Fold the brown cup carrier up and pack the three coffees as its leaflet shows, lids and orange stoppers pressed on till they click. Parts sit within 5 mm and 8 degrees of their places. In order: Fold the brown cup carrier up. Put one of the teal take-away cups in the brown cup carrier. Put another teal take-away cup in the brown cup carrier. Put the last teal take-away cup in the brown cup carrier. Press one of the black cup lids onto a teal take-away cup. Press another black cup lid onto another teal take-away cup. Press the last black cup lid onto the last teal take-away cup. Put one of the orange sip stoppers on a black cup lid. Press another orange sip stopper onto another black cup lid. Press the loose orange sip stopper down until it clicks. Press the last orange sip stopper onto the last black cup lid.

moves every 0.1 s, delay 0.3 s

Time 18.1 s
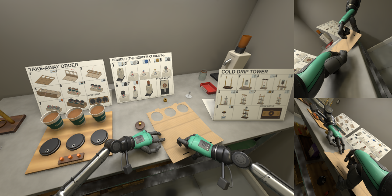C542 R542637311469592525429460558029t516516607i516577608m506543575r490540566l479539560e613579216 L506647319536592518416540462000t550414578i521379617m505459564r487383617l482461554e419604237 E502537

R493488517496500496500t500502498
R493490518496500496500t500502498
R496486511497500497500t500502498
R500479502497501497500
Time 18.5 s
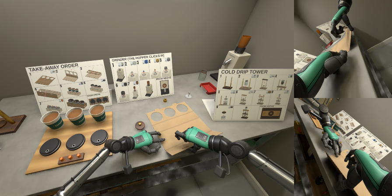C542 R540630316474594522427466560029t516516607i516577608m506543575r490540566l479539560e614579222 L506647320536592518416540462000t550414578i521379617m505459564r486383617l482461554e419604237 E502537

R501472505497505496500
R500469519496510495500
R497480537494513495500t500499500 Li500507504
R495497551494514494500t500498501
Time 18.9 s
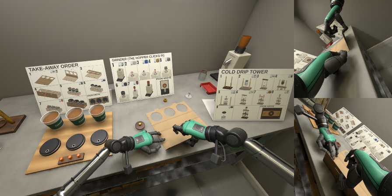C542 R539624319478596518426472561027t517518606i516577608m506543575r490540566l479539560e613580227 L507647319536592518416540462000t550414578i521379617m505459564r486383617l482461554e419604237 E502537

R493508559494513494500
R492512560494512495500 Li499507504
R493512559494512495500
R493512559494513495500
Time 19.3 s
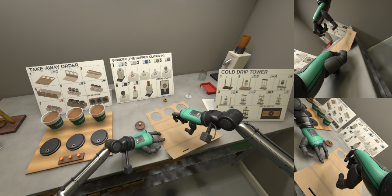C542 R539617332488598514436482574027t516518606i516577608m506543575r490540566l479539560e607585239 L507647320535592518416540462000t550414578i521379617m505459564r486383617l482461554e419604237 E502537

R493513560494513496500
R493514559494513496500
R493521554495511497500
R492530547496508497500
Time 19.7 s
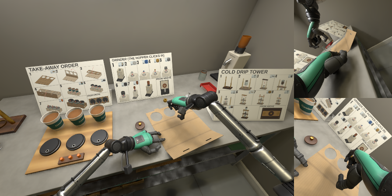C542 R536621356496600506449493586028t516517607i516577608m506543575r490540566l479539560e591589260 L507647319535592518416540462000t550414578i521379617m505459564r486383617l482461554e419604237 E502537

R494533534498505498500
R496529520
R499520509
R500511504
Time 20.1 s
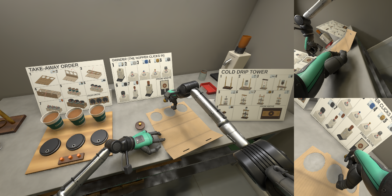C542 R533628378500600497463503593028t516517607i516577608m506543575r490540566l479539560e573582279 L507647319535592518416540462000t550414578i521379617m505459564r486383617l482461554e419604237 E502537

R500505502
hold
R500503501
hold
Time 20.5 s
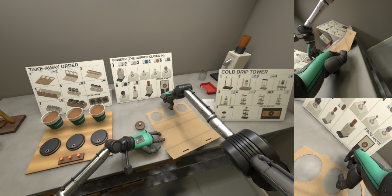C542 R532636383501600497465504593028t516517607i516577608m506543575r490540566l479539560e566579283 L507647319535592518416540462000t550414578i521379617m505459564r486383617l482461554e419604237 E502537

hold
hold
hold
R501503502
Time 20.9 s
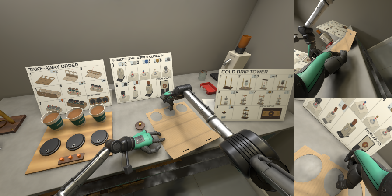C542 R532636383501600497465503593028t516517607i516577608m506543575r490540566l479539560e566580283 L507647319535592518416540462000t550414578i521379617m505459564r486383617l482461554e419604237 E502537

hold
hold
hold
R499509504499498500500t500505500i500496500
R499518505499497500500t500506500i500495500
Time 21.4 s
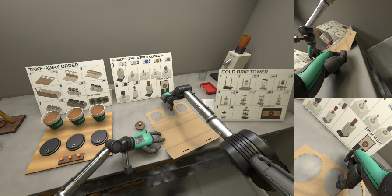C542 R532637383501600497465503593028t516517607i516577608m506543575r490540566l479539560e565580283 L507647319535592518416540462000t550414578i521379617m505459564r486383617l482461554e419604237 E502537

R499521505500498500500i501495500
R500519503i500496500
R501513501
R501511499i500500502
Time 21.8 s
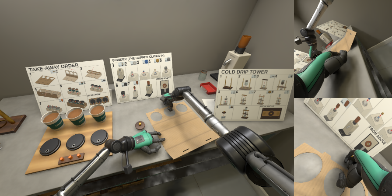C542 R532641384501600496462504592022t516522607i517573608m506543575r490540566l479539560e563578284 L507647319535592518416540462000t550414578i521379617m505459564r486383617l482461554e419604237 E502537

Rt500500499i500498501m500500499
Rt501508498i501491499m500500497r500500497l500500498
Rt501515496i502486496l500500497
Rt502517495i503483494m500500497r500500497
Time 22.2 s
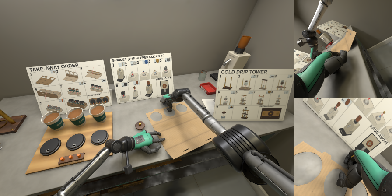C542 R531643386501600499462502593019t516523606i517569606m506543575r490540566l479539560e561577286 L507647320535592518416540462000t550414578i520379617m505459564r486383617l482461554e419604237 E502537

Rt502515495i502487496m500500497r500500497l501501497
R501504500t502514496i501491498m500500497r500500497
R501500502t502513496i501494500m500500497r500500497l501501498 Li500507504
R500497503t502513495i501494500m500500497r500500497l500500498
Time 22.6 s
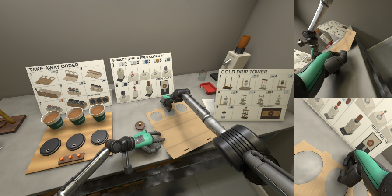C542 R531643385501600498462502593002t517533603i520554601m506543571r490540563l479539557e561577286 L507647320535592518416540462000t550414578i520379617m505459564r485383617l482461554e419604237 E502537

R500496503t501514493i501492498m500500497l500500498 L497514499i499507504
R500494503t501515492i502490496m500500497r500501497l500500498
R501492502t501516490i502488494m500500497l500501498
R501490502t501517489i502488493m500501498
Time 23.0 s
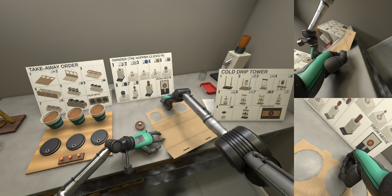C542 R531643384501600497462503592000t519538604i520550603m506543567r490540559l479540554e562578284 L507647320535592518416540462000t550414578i520379617m505459564r485383617l482461554e419604237 E502537

R501489501t501518489i503487492r499501499l500501499
R501486499i503486491m500501499l500501499
R502485497m500501499r499502499
R502489499t502517489i503485490
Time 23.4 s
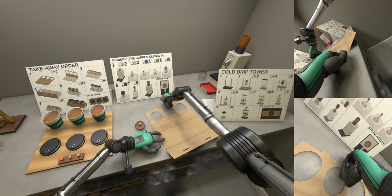C542 R532639384501600497462503592000t519540605i520549605m507544563r490541557l479541551e563578284 L507647320535592518416540462000t550414578i520379617m505459564r485383617l482461554e419604237 E502537

Rt502518489
hold
Rt502517488 L500501501500500500500
Ri503486489
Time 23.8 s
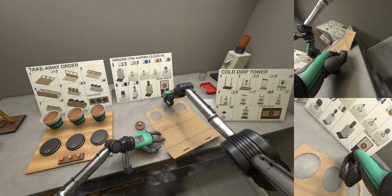C542 R532634383501600497462503592000t519541605i520549606m507545562r490543556l478542551e566579283 L506647320535592518416540462000t550414578i520379617m505459564r485383617l482461554e419604237 E502537

Rt502516488
Ri504487489 Lr499510503
Rt502515488i504488489 Li500503501r499510503
Rt502514488 Li500504502r499511503
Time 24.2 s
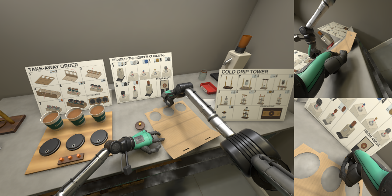C542 R532634383501600497462503592000t518541606i520550606m507545562r490543556l478542551e566579282 L507646319537591520417542463000t550414578i519384620m505459564r485389620l482461554e419604235 E502537

R498502501t501509491i503493493m500500502r500500501l500500501 L498508500r499512503
R495503501500499500500t499496499i500508500m500498504r501497503l500499503 L498514500i500504502
R492504501500498500500t498485501i498522503m500499505r500498505l500499505 L498515500r499511503
R491504501500498500500t498479503i497524505m500499509r500499508l501498507 L498514499i499507503r499514504
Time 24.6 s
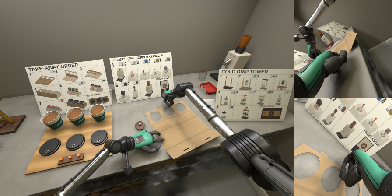C542 R532634383501600497462503592000t519541604i520550605m507545562r490543556l478542551e566579283 L507646320537591520417542463000t550414578i519385620m505459564r485390620l482461554e419604236 E502537

R494507501t499484502i498515502
R498511501t500493501m500500505r500500504l501499503
R500513501t500499500i500499499r500500502 Li500507503
R500512501t500501500i500498500l500500501
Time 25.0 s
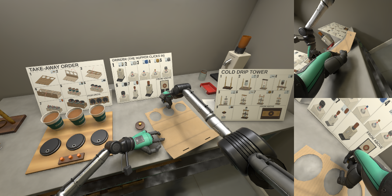C542 R529635383501600497460503592019t517524606i517572608m507543571r490540563l478540557e564579284 L507647320539590521418544464000t550414578i519383619m505459564r484388619l482461554e419604236 E502537

R500511502t500502500
R501511501i500498500 L498512500
R501507501 Li499507503
Rt500501500
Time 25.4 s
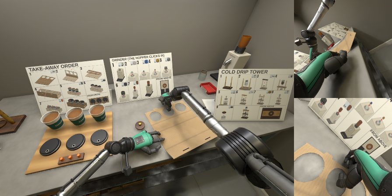C542 R529640383501600497460503592022t517521606i517572608m507543574r490540566l479539559e563579284 L507647320539590522418544464000t550414578i519383619m505459564r484388619l482461554e419604236 E502537

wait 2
R500502501i500499500
Rt500504500i500495500
hold
Rt501504500i501495500
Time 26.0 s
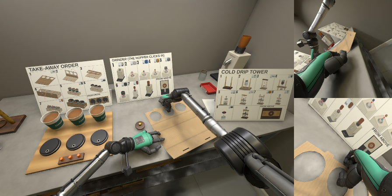C542 R529642383501600497460503592019t517523606i517571608m507543574r490540566l478539560e562579284 L507647320539590522418544464000t550414578i519383619m505459564r484388619l482461554e419604236 E502537

R500501502i501495500
R500500502t501502500i501495500
R500499502t500502500i500495500
R500498501t500503500i500495500
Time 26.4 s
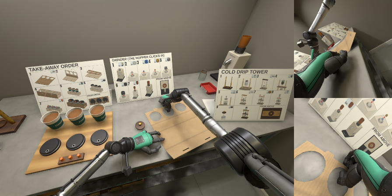C542 R529642383501600497460503592013t517527606i517566608m507543574r490540566l478539560e562579284 L507647320539590522418544464000t550414578i519383619m505459564r484388619l482461554e419604236 E502537

R500496501t500504500i501495500
R501494501t500504500i500500499
R501492500t500504500
R501490499t500503500
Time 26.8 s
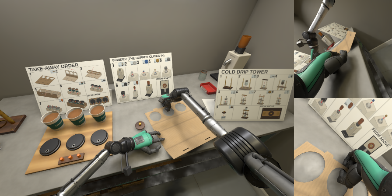C542 R529641383501600497460503592007t518530606i518560608m507543574r490540566l478539560e562579284 L507647320539590522418544464000t550414578i519383619m505459564r484388619l482461554e419604236 E502537

R501487499t500503500
R501484499t500503500
R503482496
R504479494t500502500
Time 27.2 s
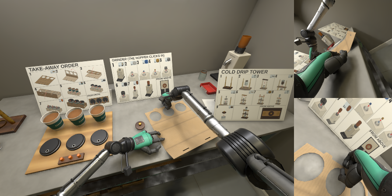C542 R529638383502600497460503592002t518535606i518560607m507543574r490540566l478539560e564579283 L507647320539590522418544464000t550414578i519383619m505459564r484388619l482461554e419604236 E502537

R505477491t500502500
R506475489
R508475485
R509474482t500503500
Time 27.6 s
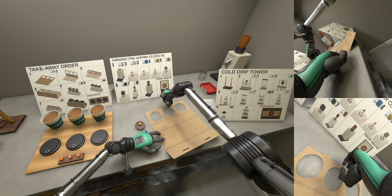C542 R530630381502600498460503592000t518538606i518560607m507544574r490540566l478539560e568581281 L507647320539590522418544464000t550414578i519383619m505459564r484388619l482461554e419604236 E502537

R511475477
R512477474t500503500
R514480471t500500499i500498500
R515483469t501506496i502492497m500500498r500500498l501500498
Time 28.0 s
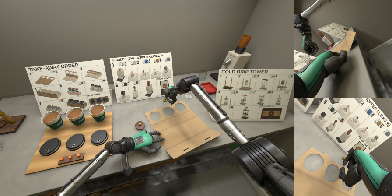C542 R533619374502600498460503592000t518539607i518560607m507544574r490540566l478539560e576583277 L507647320539590522418544464000t550414578i519383619m505459564r484388619l482461554e419604236 E502537

R516488466t500501500i501496500m500500501r500499500l501500500
R515492467i500496501r500500501
R510496479i499497502r500500501l500500501e518499485
Ri500495500
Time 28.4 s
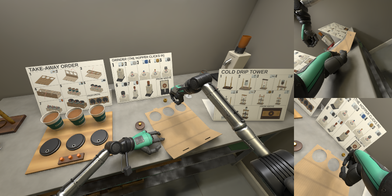C542 R538610362502600498460502592000t518543605i519557607m507543573r490540566l479539559e585585269 L507647320539590522418544464000t550414578i519383619m505459564r484388619l482461554e419604236 E502537

Rt500504497i501495497m500500499r500500499l500500499
R500502502t500503498i501497498m500500497r500500497l500500497
R500503503r500500498l500500498
R496510512t500498500i500502499
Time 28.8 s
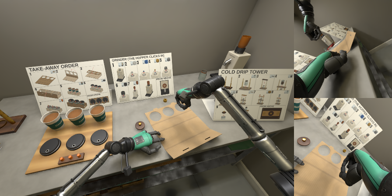C542 R542607352502600498460503592000t518542607i519554609m507543574r490540566l479539560e592586263 L507647320539590522418544464000t550414578i518383619m505459564r484388619l482461554e419604236 E502537

R491519523t499490501i498509500m499500501r500500501l500500501
R487525531t499485501i498514500m499500503r500500502l500500502
R485529534t499486500m500500502
R485530536m500500501
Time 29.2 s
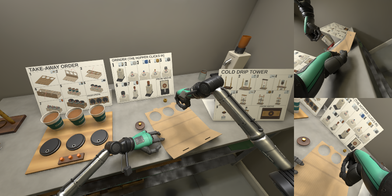C542 R542609354502600497460503592000t518542606i519554608m507543572r490540564l479539557e591586264 L507647320539590522418544464000t550414578i518383619m505459564r484388619l482461554e419604236 E502537

R485531537
R485531537
R485532536
R487534531
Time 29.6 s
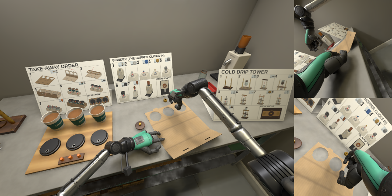C542 R536620367502600496460504591014t517526606i517568608m506543574r490540566l478539559e581585272 L507647320539590522418544464000t550414578i518383619m505459564r484388619l482461554e419604236 E502537

R490536524
R495532514
R498525506
R500515502
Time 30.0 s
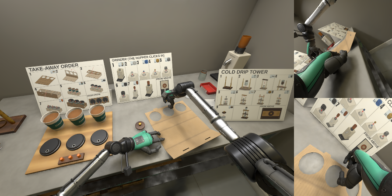C542 R530632381501600496460504591015t517526606i517568608m506543574r490540566l478539559e567580282 L507647320539590522418544464000t550414578i518383619m505459564r484388619l482461554e419604236 E502537

R500507501
Ri500501500
hold
hold
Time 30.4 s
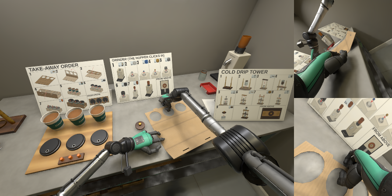C542 R529642384501600497460503592015t517526606i517568607m506543574r490540566l478539559e560578285 L507647320539590522418544464000t550414578i518383619m505459564r484388619l482461554e419604236 E502537

Rt501505500i500496501
hold
hold
Rt500502500i500495500
hold
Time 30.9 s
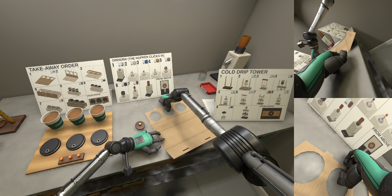C542 R529642384501600498460503592014t517526606i517567607m506543574r490540566l478539559e560578285 L507647320539590522418544464000t550414578i518383619m505459564r484388619l482461554e419604236 E502537

Rt500502500i500495500
Rt500502500i500495500
Rt500503500
Rt500503500i500496500
